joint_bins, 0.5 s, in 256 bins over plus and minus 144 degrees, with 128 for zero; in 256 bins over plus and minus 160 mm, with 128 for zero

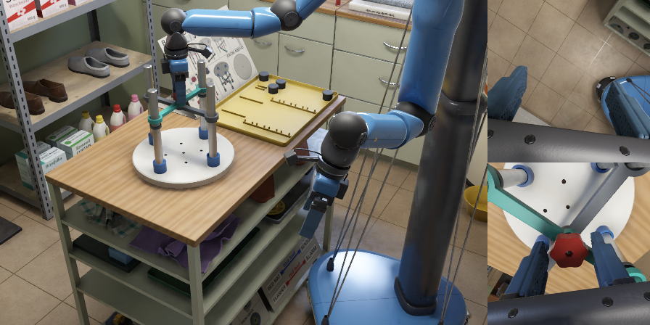R joints -6 41 56 1 -96 -3, 663 -149 232, 0 1 -100, -16 99 1, 52. L joints 44 -3 118 11 -101 124, 379 450 230, 30 4 -95, -24 -96 -12, 94. Torso joints 842. Base. Camera 595 1431 1047, -6 -83 -56, -100 8 -1

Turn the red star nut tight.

128 128 128 128 128 74 140 128 128 128 128 128 128 255 128 128 128 128
